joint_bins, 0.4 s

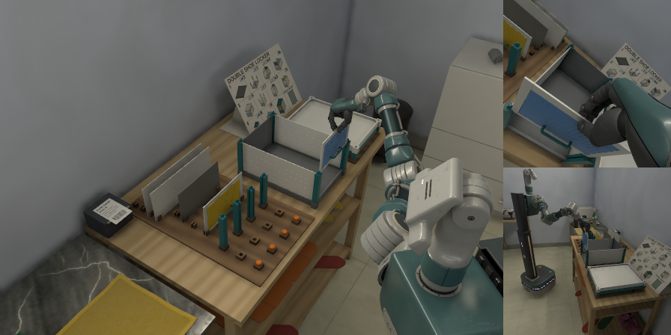R joints 120 130 -60 55 70 -88 -44, -52 -804 1069, 6 -5 -100, 74 -66 8, 0, tips 16 39 123, 23 51 124, 7 51 125, -10 40 63, -21 38 54. Torso joints 724. Base. Camera 488 456 2010, -14 -75 -64, -98 19 0

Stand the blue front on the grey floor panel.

143 134 112 128 126 138 121 0 128 128 128 128 128 128 128 128 128 128 128 128 128 128 128 128 128 128 128
